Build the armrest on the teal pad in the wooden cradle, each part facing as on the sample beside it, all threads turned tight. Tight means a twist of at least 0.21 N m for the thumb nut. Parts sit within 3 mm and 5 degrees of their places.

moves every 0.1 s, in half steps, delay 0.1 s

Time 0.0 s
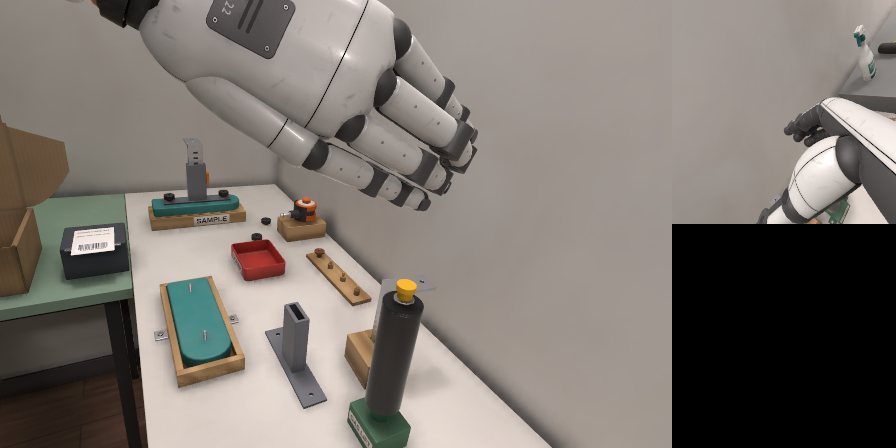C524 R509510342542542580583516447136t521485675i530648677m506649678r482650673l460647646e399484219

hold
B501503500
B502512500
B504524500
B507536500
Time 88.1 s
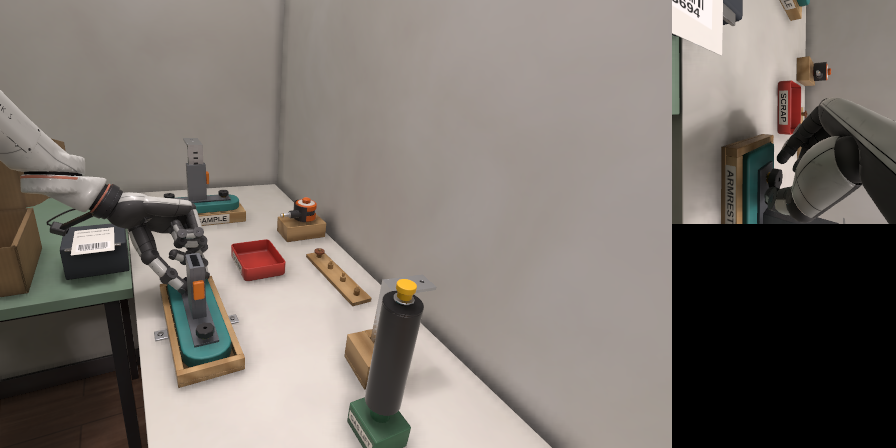C524 R435607418563572470542500591016t520531677i523590679m508547617r486561580l470559572e378483332

R514498455t502504499
R546500468t500499500
R549502499
R530500528
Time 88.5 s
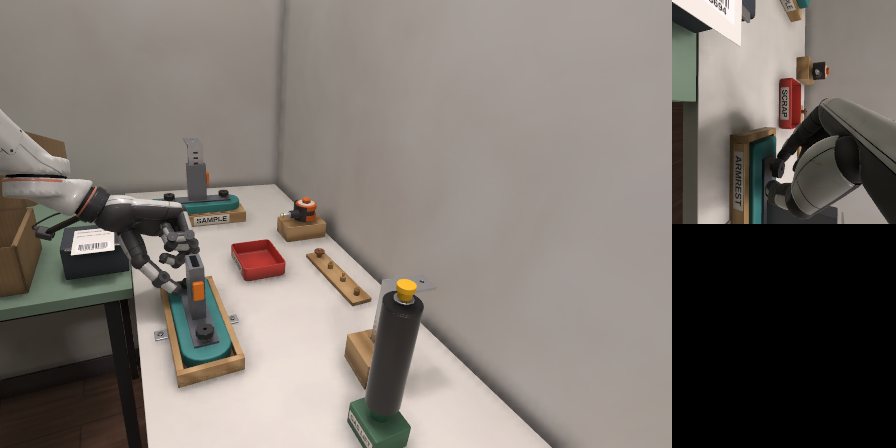C524 R438607411563572471542500591012t522536676i523592680m508547617r486561580l470559572e379482329

R489498541
R455498530
R450496500
R471496466t503507499
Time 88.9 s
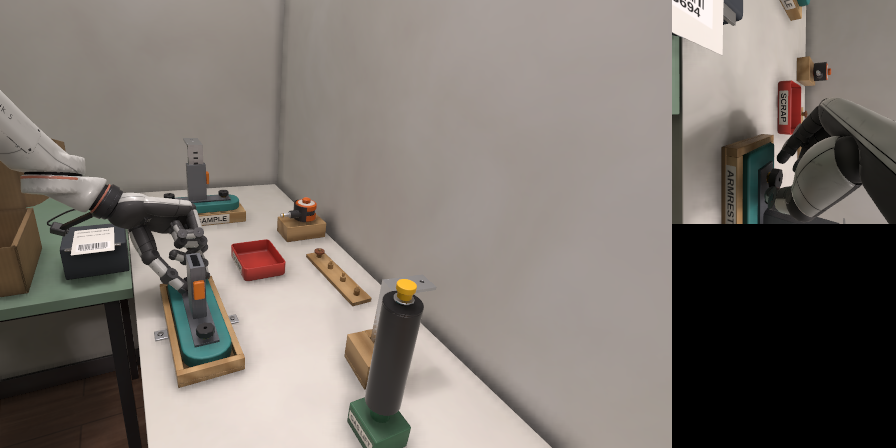C524 R435607418563572471542500591016t520532677i523590679m508547617r486561580l470559572e378483332

R514498455t501503499
R546500468t500501500
R551502498t499498500
R532500527
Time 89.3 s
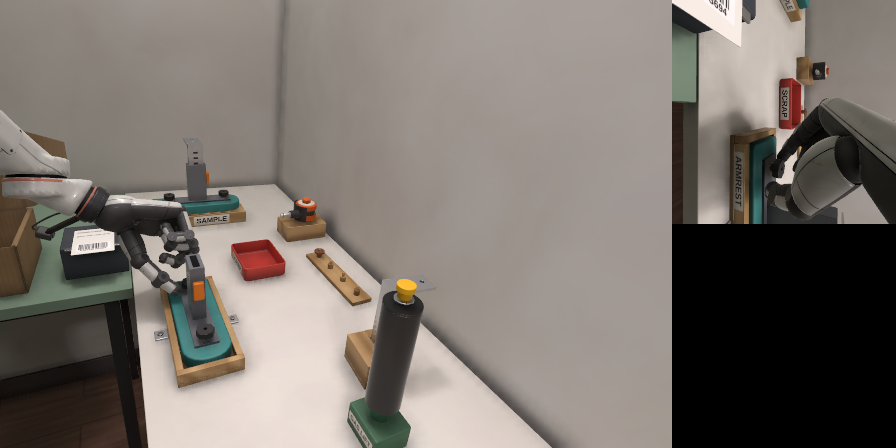C524 R438607411563572471542500591012t521536676i523592680m508547617r486561580l470559572e379482329

R489498541
R453498531
R451496498t502505500
R471496466t503509500
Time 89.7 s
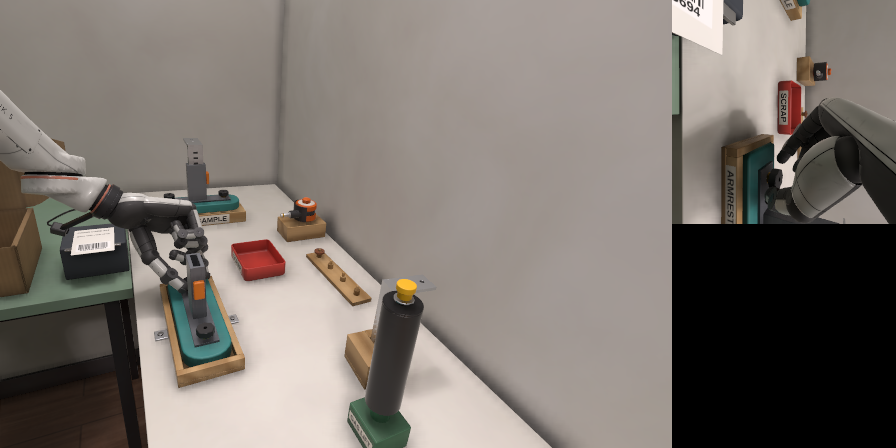C524 R435607418563572471542500591016t520532677i523590679m508547617r486561580l470559572e378483332

R513500454t501504500
R545500466t500499500
R551500498
R531500530
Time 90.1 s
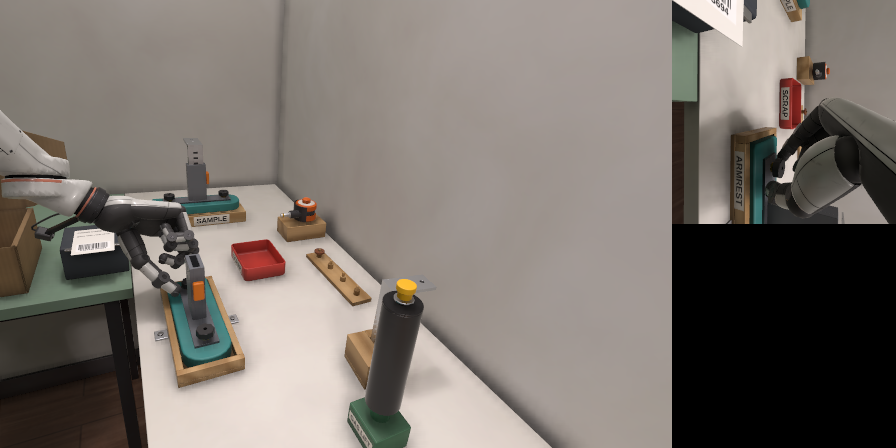C524 R438607411563572471542500591012t521536677i523592680m508547617r486561580l470559572e379482329

R489498541
R455498530
R451496498t502504499
R469498468t503507499
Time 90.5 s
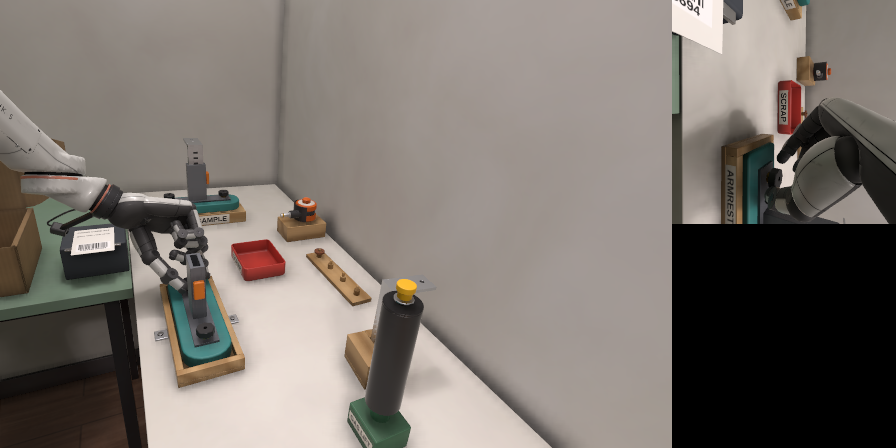C524 R435607418563572471542500591016t520532677i523590679m508547617r486561580l470559572e378483332

R511500455t501503499
R545500466t500500501
R551500498t499498500
R533500529
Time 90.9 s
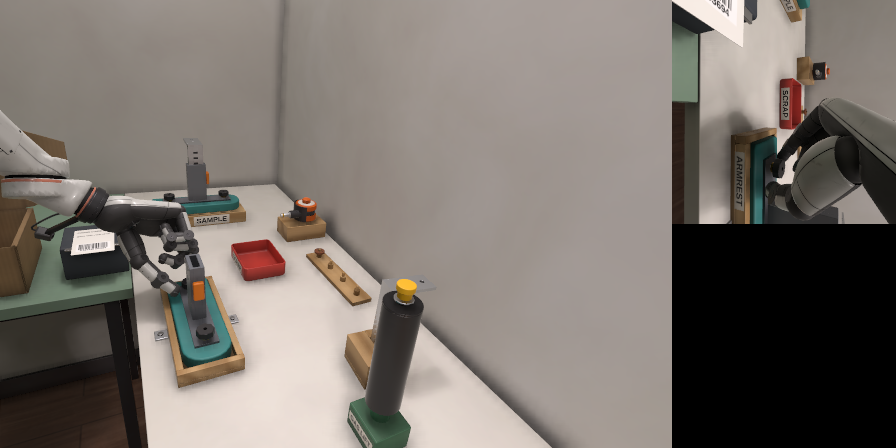C524 R438607411563572471542500591013t521536677i523592680m508547617r486561580l470559572e379482329

R489498541
R455498530
R451496498t502504500
R472496468t503509500
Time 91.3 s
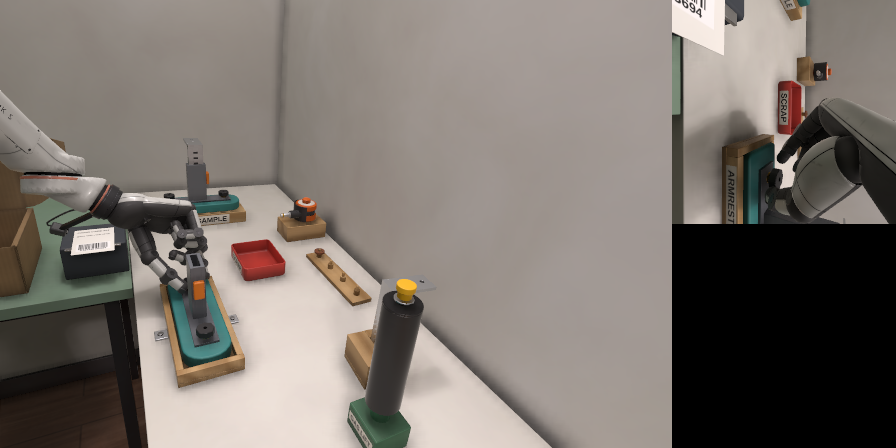C524 R435607418563572471542500591016t520532676i523590679m508547617r486561580l470559572e378483333

R513500454t502504500
R546500465t501500500
R551500498t499497500
R531500530i500497499
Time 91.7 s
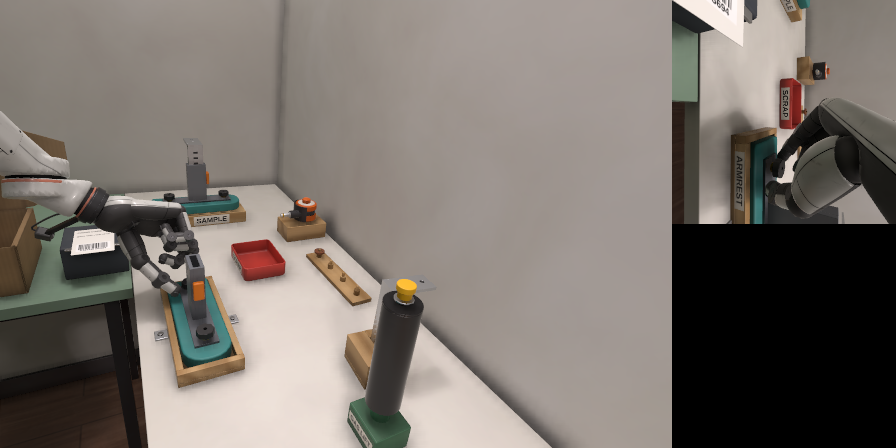C524 R438607411563572471542500591012t522537676i523592680m508547617r486561580l470559572e379482329

R490498543i500499500
R455498530
R451496498t502504499
R469498468t503508499
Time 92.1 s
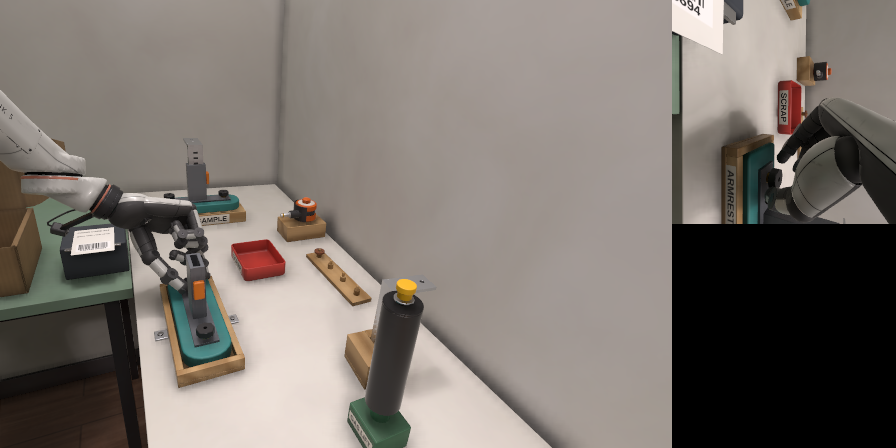C524 R435607418563572471542500591016t519532677i523591680m508547617r486561580l470559572e378483333

R513500454t502504500
R547500467t501500500
R551500498t499498500
R529500529
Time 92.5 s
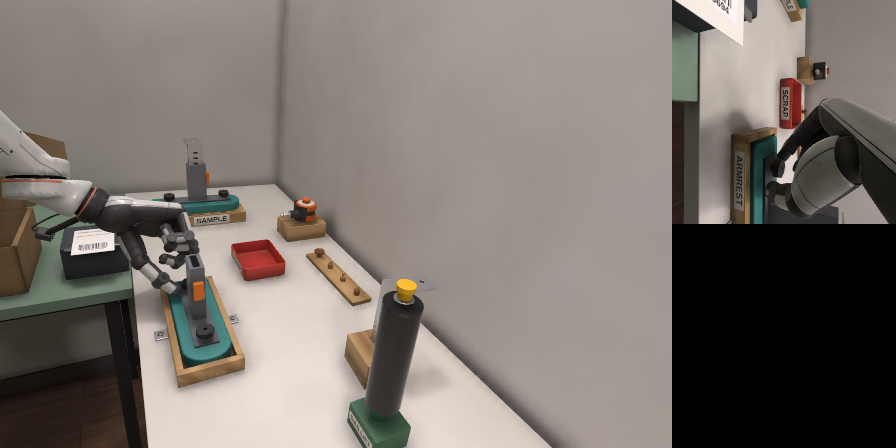C524 R439608411563572471542500591012t522536676i523592680m508547617r486561580l470559572e379482329

R489498541
R456498531t500499500
R450496500t502503500
R466496470t503508500
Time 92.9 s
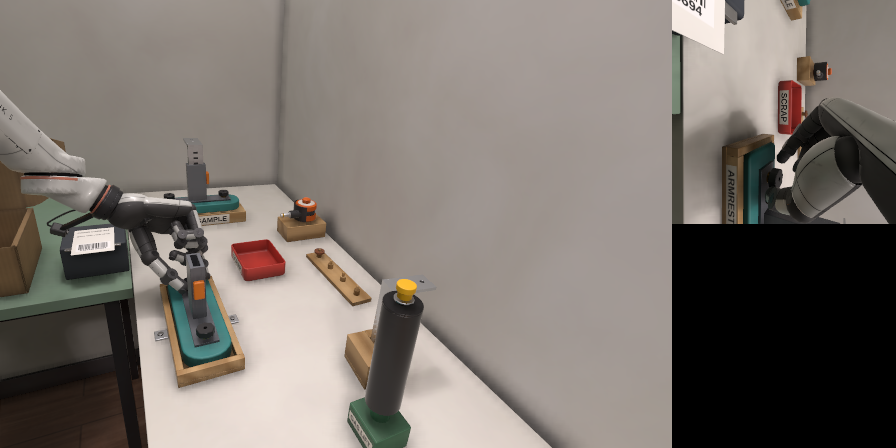C524 R435608418563572471542500591016t520532677i523591680m508547617r486561580l470559572e378483333

R486498468t501504500
Rt500501500
R501500497t500498500
Ri500498500
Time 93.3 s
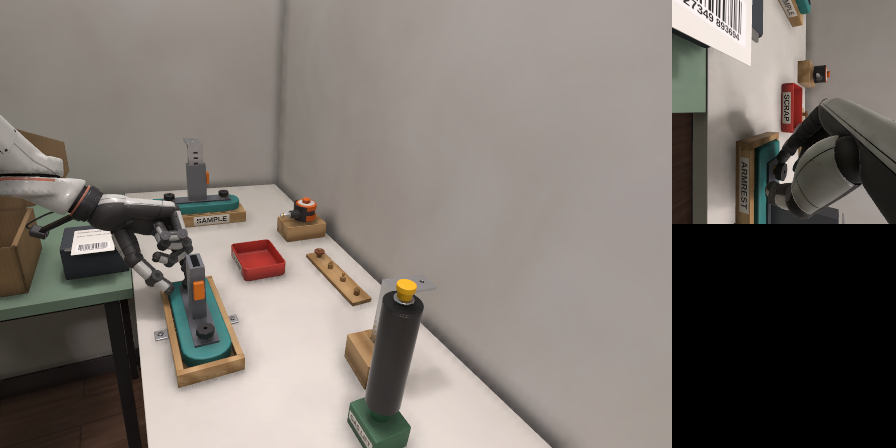C524 R432607413563572471542500591011t521536677i523591680m508547617r486561580l470559572e377482330

R504500495t500498500
R528500484
R552500478i500498499
R553500497
